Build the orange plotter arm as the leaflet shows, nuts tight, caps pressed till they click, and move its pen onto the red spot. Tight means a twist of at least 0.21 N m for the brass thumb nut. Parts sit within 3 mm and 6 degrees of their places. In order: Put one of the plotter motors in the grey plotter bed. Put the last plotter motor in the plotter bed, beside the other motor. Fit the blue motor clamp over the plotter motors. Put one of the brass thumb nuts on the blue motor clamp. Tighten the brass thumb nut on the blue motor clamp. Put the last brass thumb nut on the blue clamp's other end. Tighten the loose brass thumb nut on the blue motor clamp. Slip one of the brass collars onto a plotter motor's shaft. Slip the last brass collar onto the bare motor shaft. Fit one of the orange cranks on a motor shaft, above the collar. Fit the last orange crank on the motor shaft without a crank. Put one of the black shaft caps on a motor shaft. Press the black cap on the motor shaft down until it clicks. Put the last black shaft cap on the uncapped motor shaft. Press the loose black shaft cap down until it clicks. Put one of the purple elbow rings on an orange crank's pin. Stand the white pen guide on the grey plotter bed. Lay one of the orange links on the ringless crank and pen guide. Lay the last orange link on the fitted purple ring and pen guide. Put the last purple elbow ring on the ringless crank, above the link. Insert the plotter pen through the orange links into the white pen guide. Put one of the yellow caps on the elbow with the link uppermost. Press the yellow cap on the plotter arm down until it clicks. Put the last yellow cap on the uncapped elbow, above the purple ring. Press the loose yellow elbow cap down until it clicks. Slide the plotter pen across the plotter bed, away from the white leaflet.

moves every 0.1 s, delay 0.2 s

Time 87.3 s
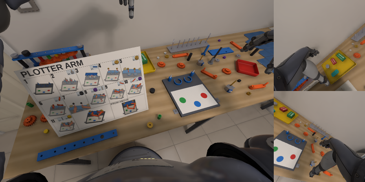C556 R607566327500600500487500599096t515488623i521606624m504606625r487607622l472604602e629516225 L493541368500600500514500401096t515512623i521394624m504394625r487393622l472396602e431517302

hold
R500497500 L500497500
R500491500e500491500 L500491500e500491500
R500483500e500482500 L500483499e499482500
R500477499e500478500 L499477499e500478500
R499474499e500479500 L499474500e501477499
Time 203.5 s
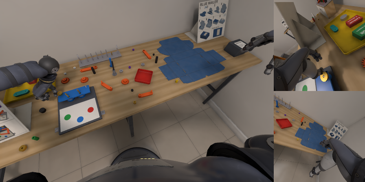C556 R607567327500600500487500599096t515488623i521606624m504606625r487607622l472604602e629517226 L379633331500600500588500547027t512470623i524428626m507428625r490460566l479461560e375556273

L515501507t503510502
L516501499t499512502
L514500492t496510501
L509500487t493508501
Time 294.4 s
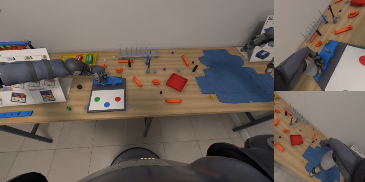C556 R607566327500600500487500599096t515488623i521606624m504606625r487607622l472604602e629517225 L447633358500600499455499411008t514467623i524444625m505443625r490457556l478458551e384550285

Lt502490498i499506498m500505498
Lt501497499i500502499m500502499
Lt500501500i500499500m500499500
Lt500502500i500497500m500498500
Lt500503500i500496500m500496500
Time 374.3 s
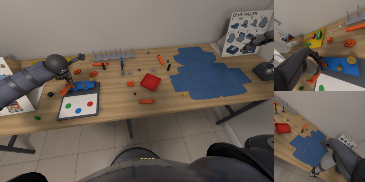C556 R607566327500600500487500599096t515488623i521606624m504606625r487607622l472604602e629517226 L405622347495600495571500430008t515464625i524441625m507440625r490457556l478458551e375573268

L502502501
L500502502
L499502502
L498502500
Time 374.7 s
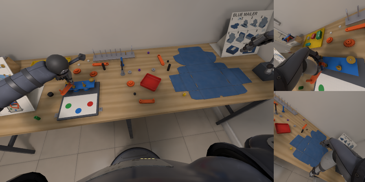C556 R607566327500600500487500599096t515488623i521606624m504606625r487607622l472604602e629517226 L406622347495600495571500430008t515464625i524441625m507440625r490457556l478458551e376573268

L497502499
L498502498
L500502497
L502502499
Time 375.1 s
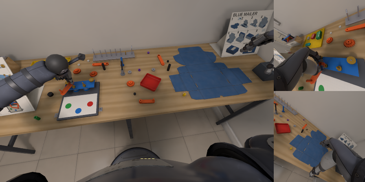C556 R607566327500600500487500599096t515488623i521606624m504606625r487607622l472604602e629517226 L405622348495600495571500430008t515464625i524441625m507440625r490457556l478458551e375573268

L503502501
L501502502
L499502503
L498503501
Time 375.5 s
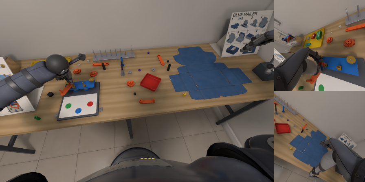C556 R607566327500600500487500599096t515488623i521606624m504606625r487607622l472604602e629517226 L406622347495600495571500430008t515464625i524441625m507440625r490457556l478458551e375573268

L499503499
L499503498
hold
hold
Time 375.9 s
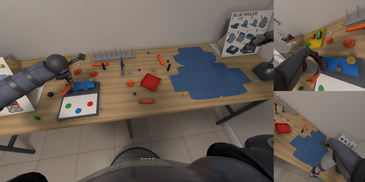C556 R607566327500600500487500599096t515488623i521606624m504606625r487607622l472604602e629517226 L406622348495600496571500430008t515464625i524441625m507440625r490457556l478458551e375573268

L499502499
L499500499
L499496500
L500492500
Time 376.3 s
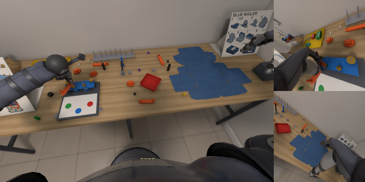C556 R607566327500600500487500599096t515488623i521606624m504606625r487607622l472604602e629517226 L406622347495600496571500430008t515464625i524441625m507440625r490457556l478458551e375573268

L500489500
L500489500
L500492500
L500495500
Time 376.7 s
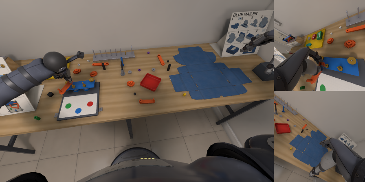C556 R607566327500600500487500599096t515488623i521606624m504606625r487607622l472604602e629517226 L406619347495600495571500430008t515464625i524441625m507440625r490457556l478458551e375572268

hold
L500499500
hold
hold
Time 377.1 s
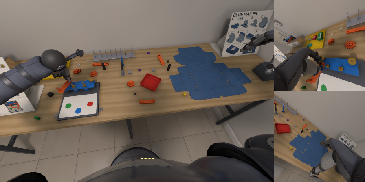C556 R607566327500600500487500599096t515488623i521606624m504606625r487607622l472604602e629517226 L406617347495600495571500430008t515464625i524441625m507440625r490457556l478458551e375571268

hold
L500502500
L501505500500499500500
L501508500
L500509500
L500507500
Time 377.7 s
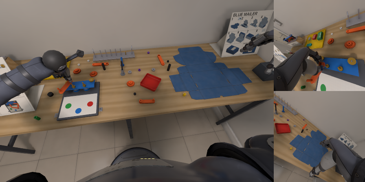C556 R607566327500600500487500599096t515488623i521606624m504606625r487607622l472604602e629517226 L406618347495600495572500430008t515464625i524441625m507440625r490457556l478458551e375571268

L500505500
L500504500
L500503500
hold
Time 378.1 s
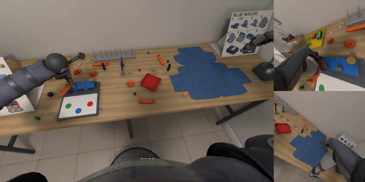C556 R607566327500600500487500599096t515488623i521606624m504606625r487607622l472604602e629517226 L406621347495600495572500430008t515464625i524441625m507440625r490457556l478458551e376573268

hold
L500500499
hold
hold
L501501500
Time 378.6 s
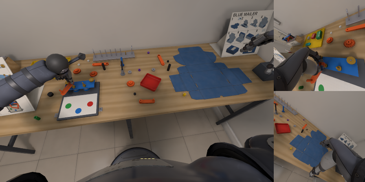C556 R607566327500600500487500599096t515488623i521606624m504606625r487607622l472604602e629517226 L406622347495600495572500430008t515464625i524441625m507440625r490457556l478458551e376573268

L500501501
hold
hold
L499501500
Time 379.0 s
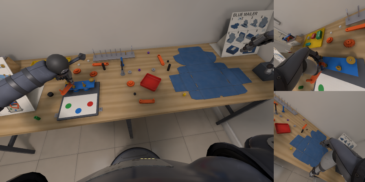C556 R607566327500600500487500599096t515488623i521606624m504606625r487607622l472604602e629517226 L406622347495600495572500430008t515464625i524441625m507440625r490457556l478458551e376573268

L499501499t503485495i499507498m499507497
L500501498
L501501499
L501501501
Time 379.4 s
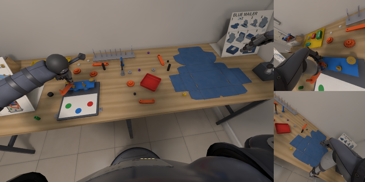C556 R607566327500600500487500599096t515488623i521606624m504606625r487607622l472604602e629517226 L406622347495600495572500430008t515464625i524441625m507440625r490457556l478458551e375573268

hold
L499501502
L498501501
L498501499
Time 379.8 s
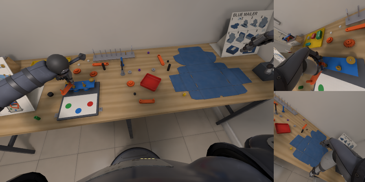C556 R607566327500600500487500599096t515488623i521606624m504606625r487607622l472604602e629517226 L406622347495600495572500430008t516464625i524441625m506440625r490457556l478458551e376573269

L499501498
L501502498
L502502499
L502502501
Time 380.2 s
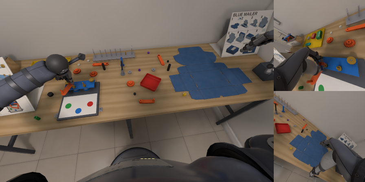C556 R607566327500600500487500599096t515488623i521606624m504606625r487607622l472604602e629517226 L406622347495600495572500430008t517464625i524441625m506440625r490457556l478458551e375573268

L501502501t501485495i498508497m500505498
L499503500
hold
hold
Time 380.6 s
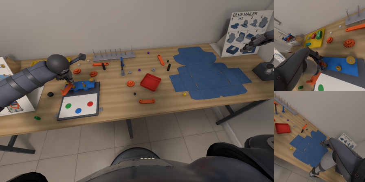C556 R607566327500600500487500599096t515488623i521606624m504606625r487607622l472604602e629517226 L406622347495600495572500430008t516464625i524441625m506441624r490457556l478458551e376573269

L499506500
L499510500
L500515500
L499520500
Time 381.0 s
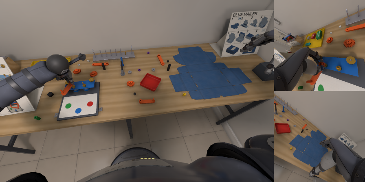C556 R607566327500600500487500599096t515488623i521606624m504606625r487607622l472604602e629517226 L406622348495600496572500430008t516464625i524442625m506441624r490457556l478458551e375573268

L499521499498500500500t500483494i499505498
L499522499
hold
hold
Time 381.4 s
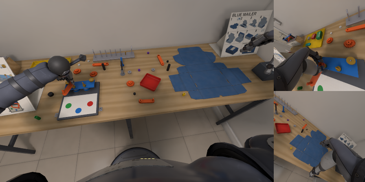C556 R607567328499600501487499599096t515488623i521606624m504606625r487607622l472604602e628518227 L405623349494600497572502430008t517466625i524443624m505442621r490457556l478458551e375574270

hold
L499520499
L499519499
L499516499
L499513499
L499510499
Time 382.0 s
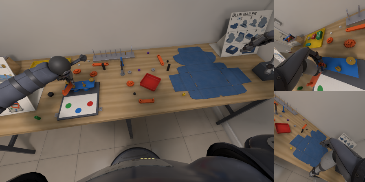C556 R607567328499600501487499599096t515488623i521606624m504606625r487607622l472604602e628518227 L405623349494600497572503430009t517467625i524444624m505443621r490457556l478458551e375574270

L499508499
L499505499
L499503499
L499502500
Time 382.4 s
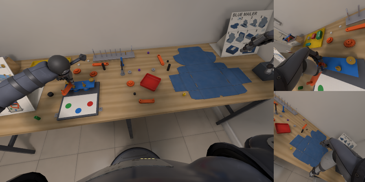C556 R607566327500600500487500599096t515488623i521606624m504606625r487607622l472604602e629517226 L406623348494600496572501430008t516466625i524443624m506442622r490457556l478458551e376573269

L499502500t500485495i498507498m500505499
L500502500
L500502500
hold
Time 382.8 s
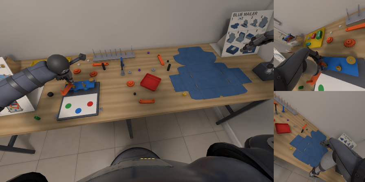C556 R607566327500600500487500599096t515488623i521606624m504606625r487607622l472604602e629517226 L406622347495600495572501430008t516464625i524442625m506441624r490457556l478458551e376573269

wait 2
Lt501485495m500506498
L499504500500499500500
L499505500
L500507499
L500508499499502500500
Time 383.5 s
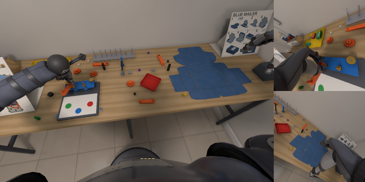C556 R607566327500600500487500599096t515488623i521606624m504606625r487607622l472604602e629517226 L406623348495600495572501431008t516465625i524442625m506441624r490457556l478458551e376573269

L500509499
L500511500499499499500
L500512500
L499514500
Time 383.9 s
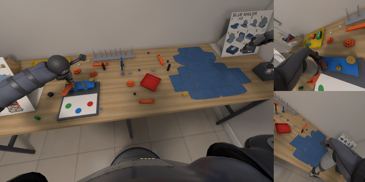C556 R607566327500600500487500599096t515488623i521606624m504606625r487607622l472604602e629517226 L406623348494600496571501430008t516465625i524442625m506442623r490457556l478458551e375573269

L499515500
L499516499498502500500
L499518498498501499500t500482494i499505498m500503500
L499519498
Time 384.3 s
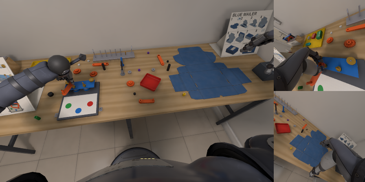C556 R607566328500600500487500599096t515488623i521606624m504606625r487607622l472604602e628517226 L405623349494600496572501431008t517466625i524443625m505443622r490457556l478458551e375574270

L500520498498499499500
L500521499
hold
L499521499
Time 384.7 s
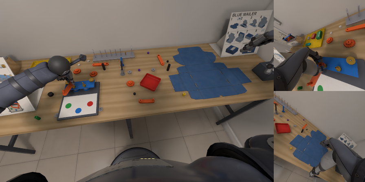C556 R607567328499600500487499599096t515488623i521606624m504606625r487607622l472604602e628518227 L405623349494600497572502431008t517466625i524443624m505443621r490457556l478458551e375574270

hold
hold
L499519498
L499517498
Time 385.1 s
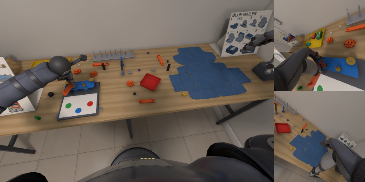C556 R607567328499600501487499599096t515488623i521606624m504606625r487607622l472604602e628518227 L405624349494600497572502431008t517467625i523444624m505443620r490457556l478458551e375574270

L499514499
L499510498
L499507498
L499504499
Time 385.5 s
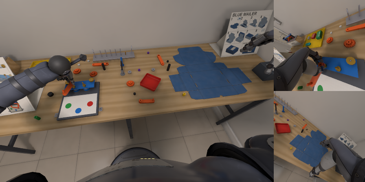C556 R607566328500600500487500599096t515488623i521606624m504606625r487607622l472604602e628517226 L406623348494600496572502431008t517467625i524444624m505443621r490457556l478458551e376574270

L499503499
L499502500
Lt501485495m501505499
hold
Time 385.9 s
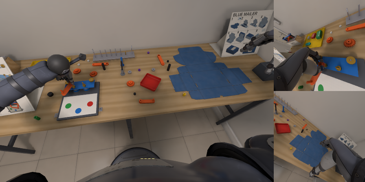C556 R607566327500600500487500599096t515488623i521606624m504606625r487607622l472604602e629517226 L406623348495600495572500431008t516465625i524442625m505441623r490457556l478458551e376573269

hold
hold
hold
L500504500
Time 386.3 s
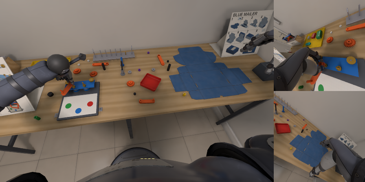C556 R607566327500600500487500599096t515488623i521606624m504606625r487607622l472604602e629517226 L406623348495600495572500431008t516465625i524442625m506441623r490457556l478458551e376573269

L499506500i498507498m500506498
L500507499
L500508499500501500500
L500510500
L500511500
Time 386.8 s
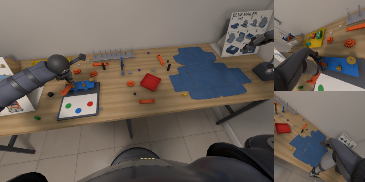C556 R607566327500600500487500599096t515488623i521606624m504606625r487607622l472604602e629517226 L406623348495600495572501431008t516465625i524442625m506441623r490457556l478458551e376573269

L500512500499499499500
L500514500
L499515500t500483494i499505498m500504500
L499516499498502500500
